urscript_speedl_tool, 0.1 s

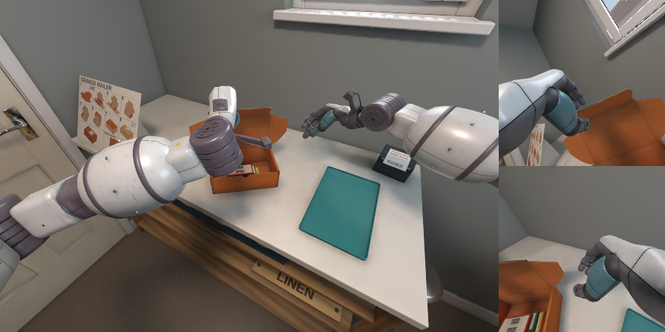R 213 408 655, -68 72 13, 19 0 98, 34, tips 21 31 153, 30 85 155, 6 85 154. L -61 294 560, -3 66 75, 12 75 -65, 35, tips 21 -30 153, 29 -86 154, 5 -86 155. Base. Head -2 42. Camera 1464, 0 67 75, 100 0 0

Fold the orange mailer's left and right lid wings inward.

speedl(in_tool([0.000, 0.000, 0.000, 0.00, 0.00, 0.00]), a=5) # right
rq_move(181) # right
set_thumb([0.000, 0.000, 0.000]) # right
set_index([0.000, 0.000, 0.000]) # right
set_middle([0.000, 0.000, 0.000]) # right
speedl(in_tool([-0.302, 0.059, -0.039, -0.74, 0.65, -0.72]), a=5) # left
rq_move(181) # left
set_thumb([0.000, 0.000, 0.000]) # left
set_index([0.000, 0.000, 0.000]) # left
set_middle([0.000, 0.000, 0.000]) # left
set_base([0.000, 0.000, 0.00])
set_head([0.00, 0.00])
